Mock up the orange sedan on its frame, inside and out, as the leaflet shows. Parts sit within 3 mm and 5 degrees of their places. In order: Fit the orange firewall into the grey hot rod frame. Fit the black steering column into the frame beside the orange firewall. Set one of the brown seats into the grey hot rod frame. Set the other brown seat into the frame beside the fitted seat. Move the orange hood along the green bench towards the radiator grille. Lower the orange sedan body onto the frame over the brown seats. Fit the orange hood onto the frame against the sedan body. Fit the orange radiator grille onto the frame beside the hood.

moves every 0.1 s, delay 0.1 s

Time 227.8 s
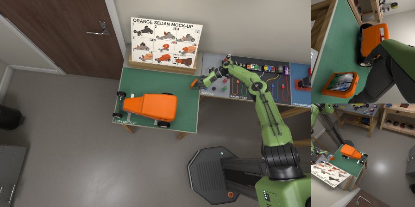C575 R570818369439574528448489415059t515497624i515597626m506543575r490540566e628739325

R500500499500500500500
hold
R500501500
R497508502503503499500
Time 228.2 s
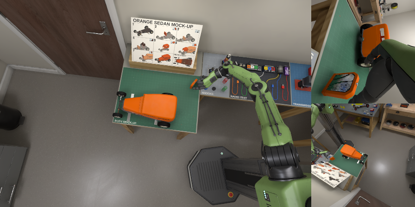C575 R570818369439574528449489415059t515497624i515597626m506543575r490540566e628739325

R494516503505506499500
R494519503506507500500
R494518502506507500500
R495515502505506500500
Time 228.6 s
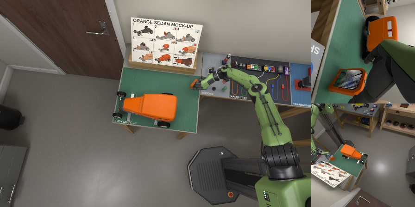C575 R568824370442572538442495419059t515497624i515597626m506543575r490540566e629741324

R496511502504505500500
R497506501
hold
hold
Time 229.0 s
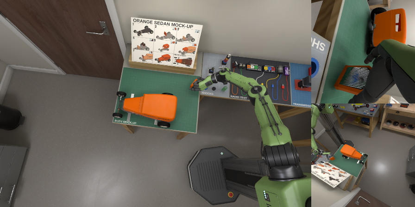C575 R567828371444570544437499422059t515497624i515597626m506543575r490540566e629745322

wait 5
Rt500506500i500496500
hold
Rt500506500i500496500
Rt500506500i500496500
Rt500506500i500496500
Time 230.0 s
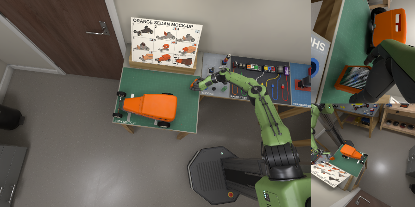C575 R567828371444570544437499422050t515503624i515592626m506543575r490540566e629745322

Rt500506500i500496500
Rt500505500i500496500
Rt500505500i500496500
Rt500499500i500501500
Rt500505500i500496500m500500499r500500499
Rt500510500i501490500m500500497r500500497
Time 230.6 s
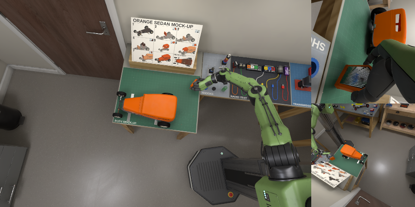C575 R567828371444570544437499422042t515509624i515588626m506543575r490540566e629745322

Rt500515499i501485500
Rm500500497r500500497
Rt501515498i501485499m500500497r500500497
Rm500500497
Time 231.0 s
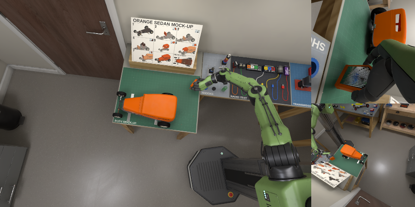C575 R567828371444570544437499422039t515511624i515586626m506544571r490540563e629745322

Rm500500497r500500497
Rm500500497
Rm500500497r500501497
hold
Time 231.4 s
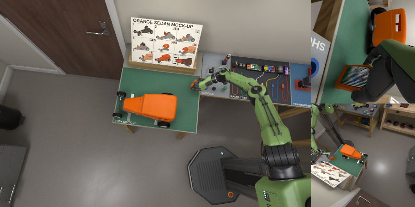C575 R567828371444570544437499422039t515512624i515586625m506544566r490541558e629745322

Rt501514499m500500497r500501498
hold
R500493501499499500500m500501498r500501498
R499482504496497499500
R491479507495500497500
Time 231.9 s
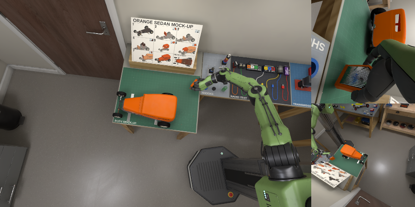C575 R567827371444571543438498422039t516511624i515586625m506544564r490542557e629744323

R478486509497507493500
R470493509499514491500
R469495506499517491500
R472496502499518493500
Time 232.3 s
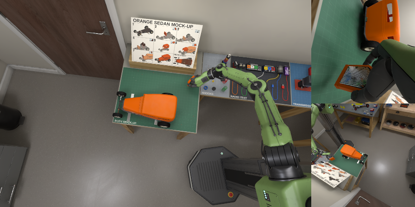C575 R560821375454577544431500428039t516511624i515586625m506545563r490542556e626736327

R474496499500518495500
R477496497501519497500
R479495497502519498500
R481495498503519500500
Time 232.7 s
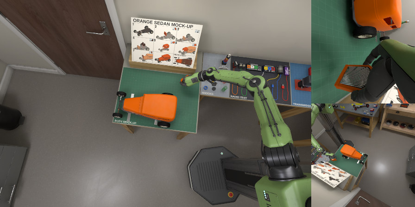C575 R549820375474580554414506449039t516511624i515586625m506545563r490542556e622730329

R483496500504518502500
R486495502505518503500
R489495504506518504500
R492496504507517503500
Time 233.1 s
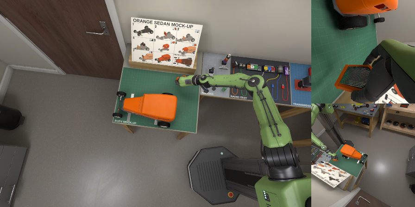C575 R543818375489577563403506475039t516511624i515586625m506545563r490542556e620730329

R495496504508517502500
R498494503509517500500
R500490502509517498500
R502484501509517498500
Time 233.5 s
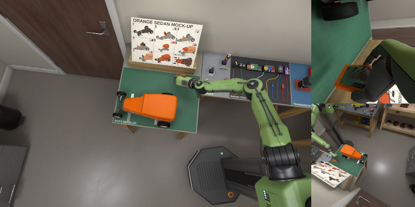C575 R541815378507568573400506505039t516511624i515586625m506545563r490542556e620738326

R504478500509517498500
R506470498510517498500
R507463495510517500500
R508459492511516502500
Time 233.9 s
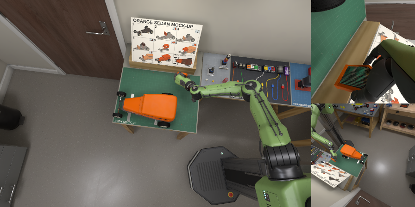C575 R543806378525559577404506527039t516511624i515586625m506545563r490542556e618737326

R509456490512515504500
R509456488512515505500
R509459486511514505500
R506469489508510504500
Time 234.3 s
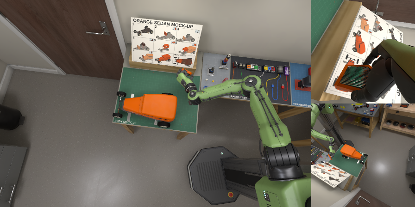C575 R548786373541547578414493550039t516511624i515586625m506545563r490542556e614728329

R503485495504505502500
R502496499
hold
hold
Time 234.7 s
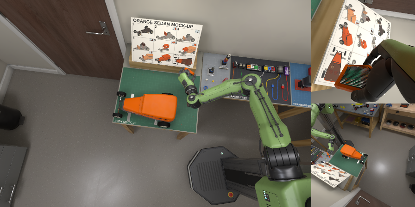C575 R549780370545545577418488555039t516511624i515586625m506545563r490542556e613726330

hold
B500500501
B500500509
B500500523
B500500539
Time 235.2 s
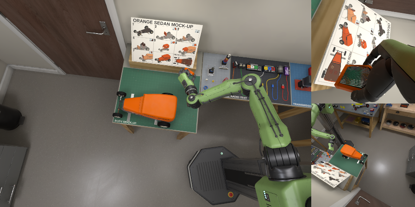C575 R548780370545544578417488555039t516511624i515586625m506545563r490542556e612726330

R498499498 B500500553
B500500563
B500500570
B500500570
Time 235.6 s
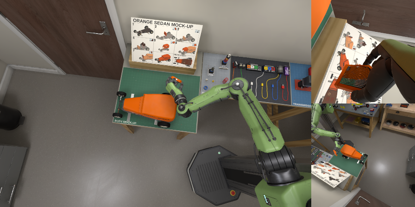C575 R521780351531545584409488540039t516511624i515586625m506545563r490542556e589726321

R500499499 B500500568
B500500561
R500500500 B500500551
B500500536
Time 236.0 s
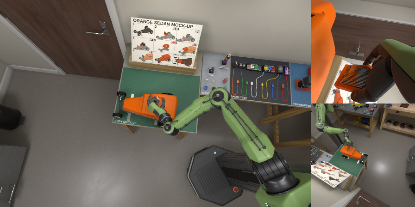C575 R498780327516545588403488523039t516511624i515586625m506545563r490542556e572727311

R501500501 B500500520
hold
R502500502 B504500498
B510500494
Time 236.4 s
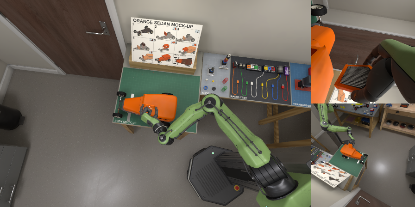C575 R490780316509544589402488516039t516511624i515586625m506545563r490542556e565727306

B516500492
R497501498 B521500490
B526500488
B531500486
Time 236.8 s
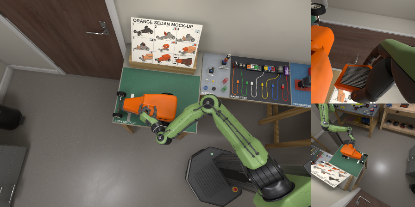C575 R487780317511544589402488518039t516511624i515586625m506545563r490542556e562726305

B535499483
B540499481
B545499480
B550499479
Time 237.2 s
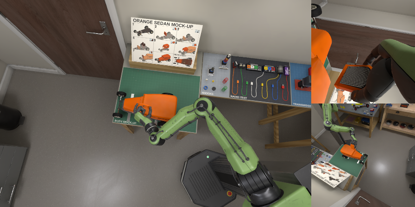C575 R480780317515545588403488523039t516511624i515586625m506545563r490542556e554726301

R499500499 B553499476
B557499474
B560498473
B564498471
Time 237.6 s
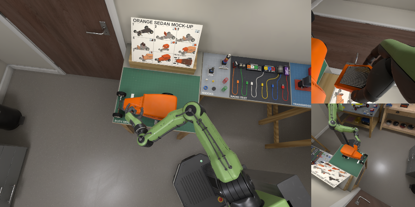C575 R468780316521544587405488529039t516511624i515586625m506545563r490542556e541726296

B566498471
R499500500 B569498470
B571498468
B572498467
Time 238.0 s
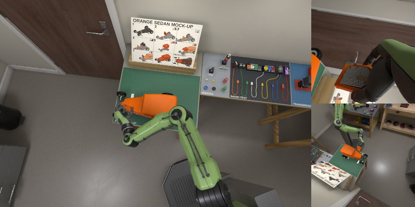C575 R452780318530544584409488539039t516511624i515586625m506545563r490542556e520726290

B574498466
B575497466
B576497466
B576497467
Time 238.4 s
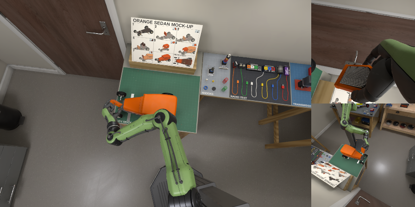C575 R437780322539544581413488548039t516511624i515586625m506545563r490542556e501726286

B575498468
B575498467
B573497467
B572497467
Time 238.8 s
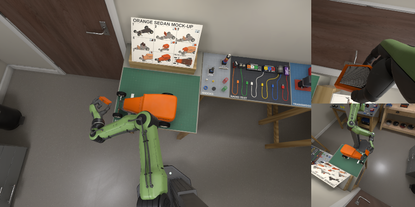C575 R422780326546544577418488556039t516511624i515586625m506545563r490542556e486726285

B570498470
B569498471
B566498470
B563498471
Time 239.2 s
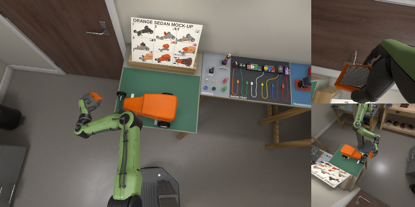C575 R408780332553544572424488563039t516511624i515586625m506545563r490542556e468726285

B560498474
B557498475
B552498478
B548499480
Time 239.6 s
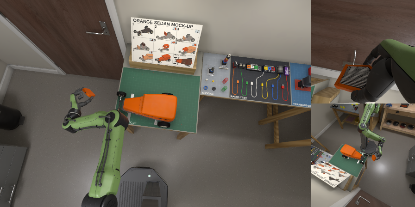C575 R396780339560544567430488570039t516511624i515586625m506545563r490542556e449726287

B544499482
R501499499 B540499482
R500499499 B534499484
B529499488
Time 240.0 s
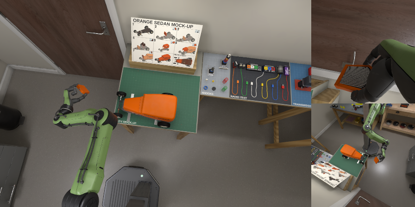C575 R388780343563544564434488574039t516511624i515586625m506545563r490542556e441726288

B525499490
B520499493
B514499495
B508500497
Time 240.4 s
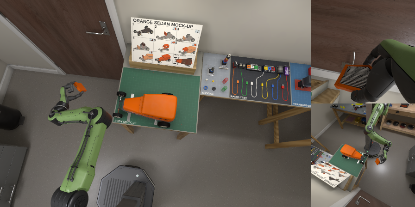C575 R383780347565544562436488576039t516511624i515586625m506545563r490542556e433726290

B504500497
B501500488
B500500471
R502500500 B499500452
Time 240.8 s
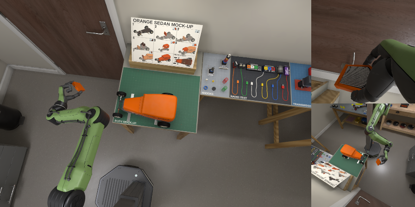C575 R385780348566544560438488577039t516511624i515586625m506545563r490542556e436726290

B500500440
R503500501 B500499435
R501500500500500500500 B500500437
B499499446
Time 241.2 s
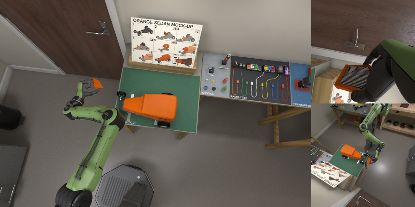C575 R419780352576544548452488587039t516511624i515586625m506545563r490542556e459726286

B500499461
B500499479
R498499500
R497499500
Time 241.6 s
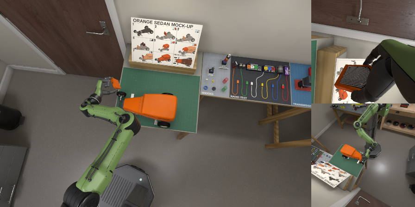C575 R438780352580544540461488591039t516511624i515586625m506545563r490542556e468726283

hold
hold
hold
hold
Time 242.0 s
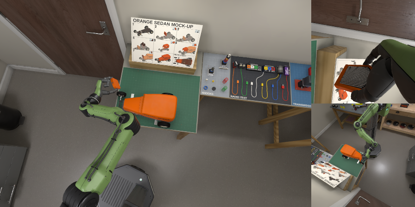C575 R436780352580544540461488591039t516511624i515586625m506545563r490542556e468726283

hold
R500502498500501501500 B500500500
R501512492498505505500
R502523485496510509500
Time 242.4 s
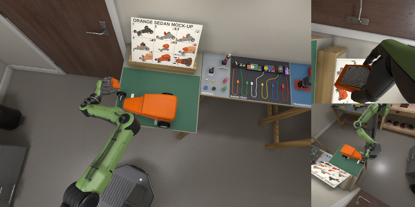C575 R437781351580546539462488592039t516511624i515586625m506545563r490542556e468729282

R502528482496514511500
R502528482496516510500
R502529483495517509500
R502530483495517508500
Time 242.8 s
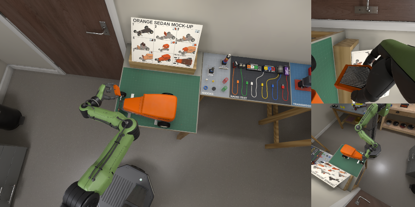C575 R437792344578558522481489598039t516511624i515586625m506545563r490542556e467740278

R503534482495517507500
R505538482495516506500
R509538486496511505500
R511533492497505503500
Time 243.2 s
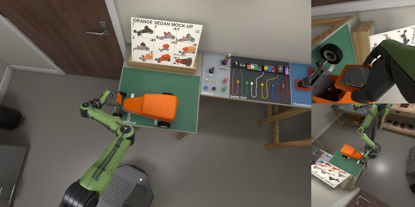C575 R439807336574567497507496600039t516511624i515586625m506545563r490542556e460754272

R508520496499502502500
hold
hold
hold
